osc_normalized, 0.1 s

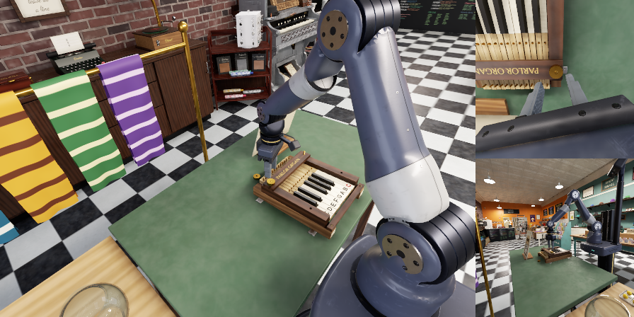R 489 -148 150, 0 0 -100, -29 96 0, 40. Base. Camera 100 379 712, 57 -55 -61, -73 -68 -6

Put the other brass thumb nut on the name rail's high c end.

[0.070, -0.035, -0.021, -0.002, -0.001, 0.279, 0.27, 0.000, 0.000, 0.000]
